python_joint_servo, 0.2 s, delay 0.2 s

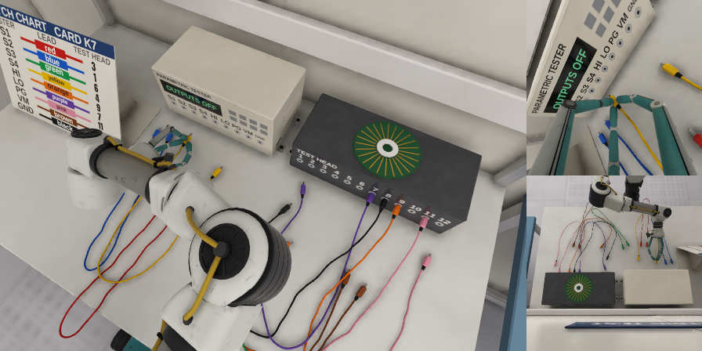R joints 111 9 -106 100 -133 76 99, 673 110 55, 80 4 -60, -60 -4 -80, 8, tips 0 -7 198, 11 5 199, -10 5 199. Torso joints 263. Base. Camera 386 -288 724, 40 21 -89, 47 -88 0
arm.servo_j([1.929, 0.155, -1.851, 1.744, -2.329, 1.330, 1.730])
arm.gripper.move(0.008)
arm.move_thumb(0.000, -0.007, 0.198)
arm.move_index(0.011, 0.005, 0.199)
arm.move_middle(-0.010, 0.005, 0.199)
torso.move(0.263)
base.move(0.000, 0.000, 0.000)

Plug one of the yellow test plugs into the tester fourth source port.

arm.servo_j([1.921, 0.164, -1.844, 1.577, -2.236, 1.212, 1.579])
arm.gripper.move(0.000)
arm.move_thumb(0.000, -0.002, 0.196)
arm.move_index(-0.007, 0.000, 0.192)
arm.move_middle(0.008, -0.001, 0.192)
